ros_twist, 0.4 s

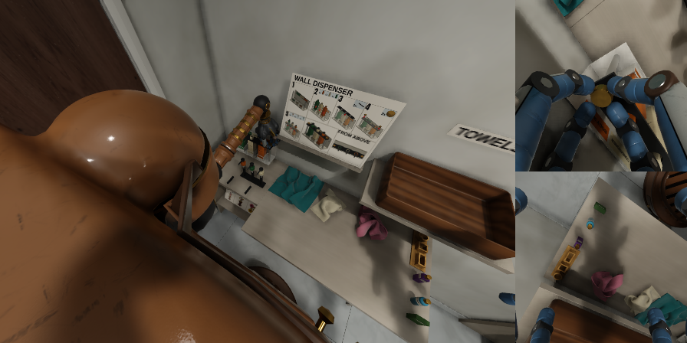R 487 -455 468, 0 0 -100, 0 100 0, 195, tips 0 -110 179, 109 0 179, 0 109 179, -109 0 179. L 684 547 198, 18 -10 -98, -91 -39 -13, 27, tips 0 23 179, 24 0 179, 0 -23 179, -23 0 179. Base. Head 45 53. Camera 88 52 946, 42 42 -80, 71 -70 0

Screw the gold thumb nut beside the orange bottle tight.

right_twist: {linear: {x: 0.000, y: 0.000, z: 0.000}, angular: {x: 0.00, y: 0.00, z: 0.00}}
right_gripper: {position: 0.195}
right_thumb: {thumb_x: 0.000, thumb_y: 0.000, thumb_z: 0.000}
right_index: {index_x: 0.000, index_y: 0.000, index_z: 0.000}
right_middle: {middle_x: 0.000, middle_y: 0.000, middle_z: 0.000}
right_ring: {ring_x: 0.000, ring_y: 0.000, ring_z: 0.000}
left_twist: {linear: {x: 0.000, y: -0.001, z: -0.005}, angular: {x: 0.09, y: -0.02, z: -0.61}}
left_gripper: {position: 0.006}
left_thumb: {thumb_x: 0.000, thumb_y: -0.023, thumb_z: -0.013}
left_index: {index_x: -0.031, index_y: 0.000, index_z: -0.017}
left_middle: {middle_x: 0.000, middle_y: 0.032, middle_z: -0.017}
left_ring: {ring_x: 0.031, ring_y: 0.000, ring_z: -0.017}
cmd_vel: {linear: {x: 0.000, y: 0.000}, angular: {z: 0.000}}
head: {pan: 0.00, tilt: 0.00}
